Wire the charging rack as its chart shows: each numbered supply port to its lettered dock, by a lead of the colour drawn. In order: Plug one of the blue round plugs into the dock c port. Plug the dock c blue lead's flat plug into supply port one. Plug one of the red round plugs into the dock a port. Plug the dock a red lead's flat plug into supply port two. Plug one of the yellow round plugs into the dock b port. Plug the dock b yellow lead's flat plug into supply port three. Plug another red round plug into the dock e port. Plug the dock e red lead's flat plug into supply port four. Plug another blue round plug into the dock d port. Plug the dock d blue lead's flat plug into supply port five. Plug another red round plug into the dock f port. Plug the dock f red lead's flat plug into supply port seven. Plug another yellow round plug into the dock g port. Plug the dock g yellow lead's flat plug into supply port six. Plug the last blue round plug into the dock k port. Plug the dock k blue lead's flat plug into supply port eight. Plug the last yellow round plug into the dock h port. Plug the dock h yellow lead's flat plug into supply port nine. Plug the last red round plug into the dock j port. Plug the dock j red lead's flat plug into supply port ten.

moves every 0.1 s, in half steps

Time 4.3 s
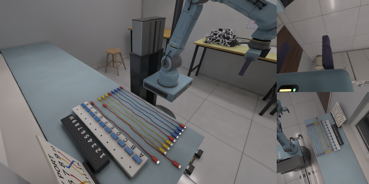C537 R631565383500600500570500571072e581494445

Re497540506
Re496540504
Re496540504
Re497540506
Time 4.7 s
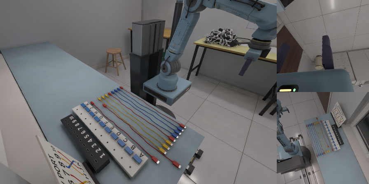C537 R631566383500600500570500571072e581503446

Re499540504
Re499540501
Re499540501
Re500540500
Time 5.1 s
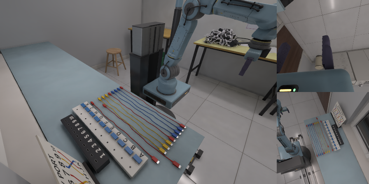C537 R631565383500600500570500571072e580512447

Re500540500
Re501540499
Re503540497
Re501540496
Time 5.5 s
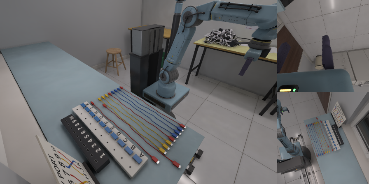C537 R631565383500600500570500571072e580521447

Re503542494
Re506542494
Re506542494
Re506544491
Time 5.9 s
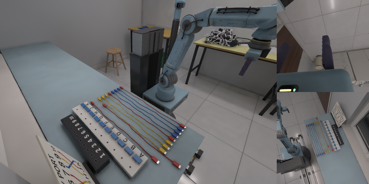C537 R631565383500600500570500571072e581530446

Re507546490
Re508546489
Re508540489
Re507534490
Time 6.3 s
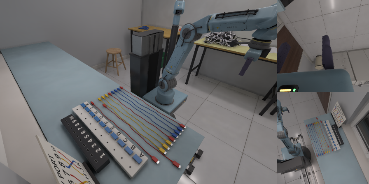C537 R631565383500600500570500571072e582540444

R500502500e506528491
Re506526491
Re506524491
Re506522491
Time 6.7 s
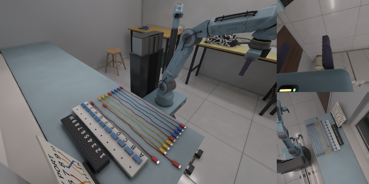C537 R631566383500600500570500571072e584546442

Re506520491
hold
R500502500e504512496
Re504512496
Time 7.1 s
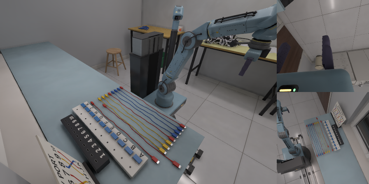C537 R631566383500600500570500571072e584549441

hold
hold
hold
hold
R486506503501500501460
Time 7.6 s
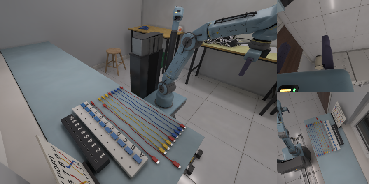C537 R631566383501600500570500571072e585550440

R465510507504500504460
R438518515507500507460
R418526521510500510460
R407528524510500513469
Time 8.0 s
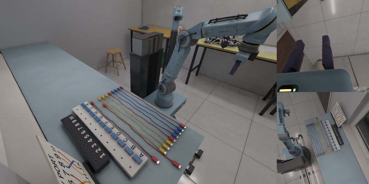C537 R618570386496600505570499571032e579548447

R401530524510500513500
R400530525511500511500
R400530525513500513500
R403530525511500514500
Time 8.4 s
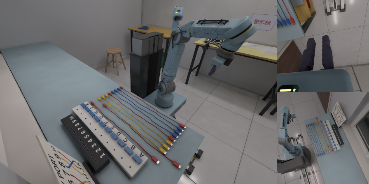C537 R596577391487598514570499571016e571546456

R401530524511498514500
R398530524511500514500
R401530524513500513500
R401530526511500511500
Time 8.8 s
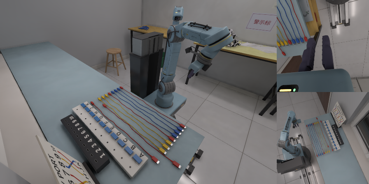C537 R575583397478595522570500571016e567546463

R400530525510500513500
R400528525511500514500
R401530524511500514500
R401530524511498514500
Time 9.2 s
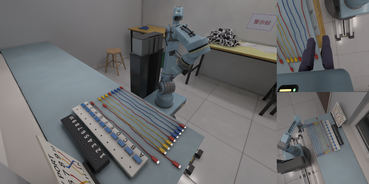C537 R552590402469590530570500571016e564546468

R403528522511498511500
R400528522511500511500
R401530524511500514500
R403530522511500514500
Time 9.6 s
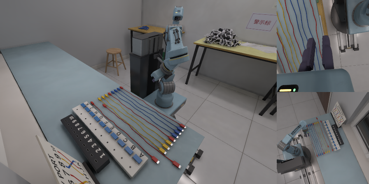C537 R531597408461584538570499571016e563546468

R401528521510500513500
R400528522510498513500
R401528524511498514500
R403528522511500514500
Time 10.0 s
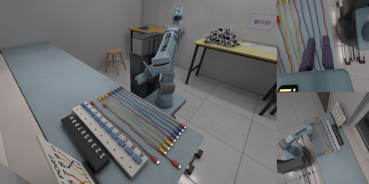C537 R509603413454576545570499572016e563546463

R401528521511500514500
R401528521510498513500
R401530521510498513500
R404532521510500513500
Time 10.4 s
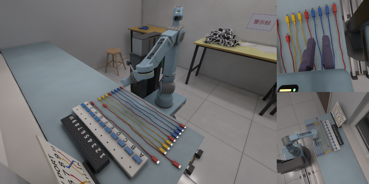C537 R487610419448568552570499572016e562547452

R414532519509500511500
R435538518506498508500
R458542515503498506500
R475534509
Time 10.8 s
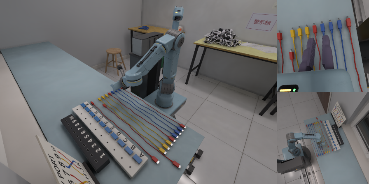C537 R473618423444562555570499572016e558549440

R489522503
R497512500
R500504500
R500500500
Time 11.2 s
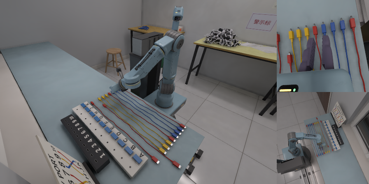C537 R471621424444562555570500572016e557550438

hold
R497502500
R493514507
R489530517
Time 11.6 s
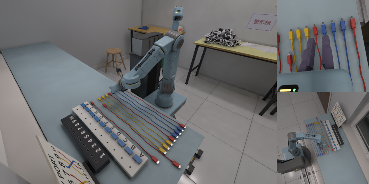C537 R470623425443562555570500572016e557550437

R485542524
R480546526
R479542524
R482534521
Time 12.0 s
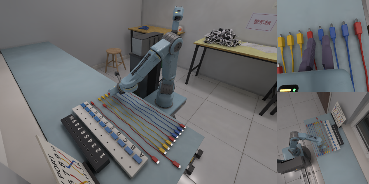C537 R466632430443561555570500572016e553552432

R487528516
R493524510
R494518506
R494514503
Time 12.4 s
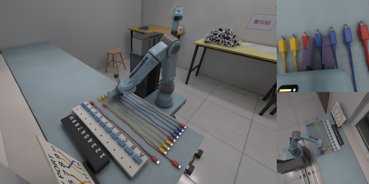C537 R464637432443561555570500572016e551554428

R499508501
hold
hold
R499506501500502500485
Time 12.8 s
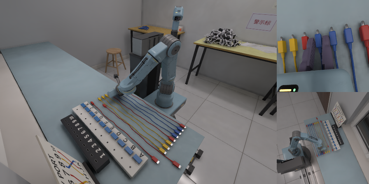C537 R464638433443561555570500572016e550554428

hold
hold
hold
hold
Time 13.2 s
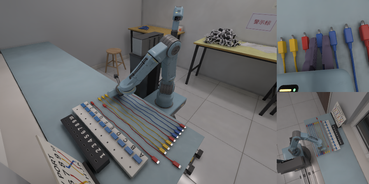C537 R464638433443561556570501571011e550554428

hold
R499502501
R496496504
R489484511497498497500
R479470519494500494500
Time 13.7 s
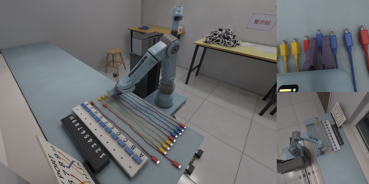C537 R462635434444563554570500572011e550554429

R466464531490500490500
R454462544484500485500
R454464544479502482500
R461470526476506482500
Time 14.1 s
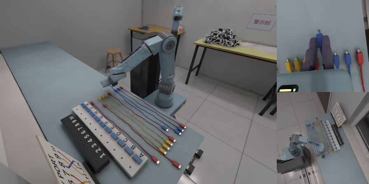C537 R453627443453575546571501570011e547551438

R479476493474512486500
R501482456473518493500
R516486432473520499500
R522488423475524500500
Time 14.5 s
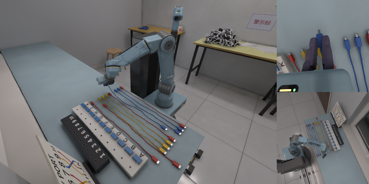C537 R454624433462586535580511559011e545552439

R522490421473526499500
R522490421473524499500
R522488421473524499500
R522490421473524499500
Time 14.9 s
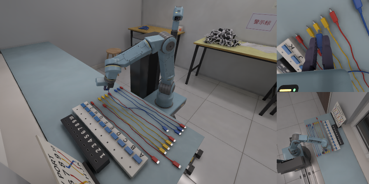C537 R458621415468592523590521539011e546552436

R522490421472524500500
R522488421472524500500
R522488418473524499500
R522488421473524499500
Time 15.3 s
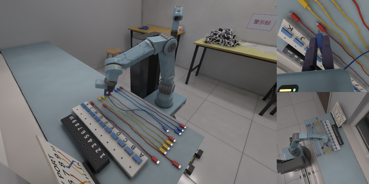C537 R463618397472595509595527517011e546553433

R522488421473524499500
R520488422475524500500
R520488419475524500500
R522488421472524500500
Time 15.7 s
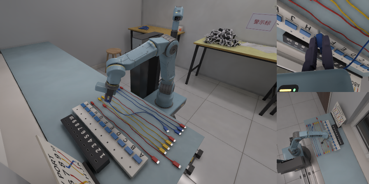C537 R468615379472596495596528493011e547554429

R525492421472524500500
R526494422472524500500
R527498421473524499500
R529498422473524499500
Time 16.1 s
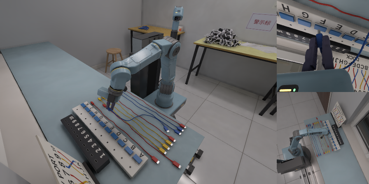C537 R474615362470594481593523470011e550555425

R529498422472524500500
R529498422472524500500
R529500422473524499500
R530500423473524499500
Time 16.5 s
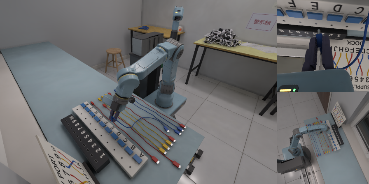C537 R480614345466588468585515449011e553557420

R530498423472524500500
R527498423473524502500
R520504430476522502500
R511516440480518500500
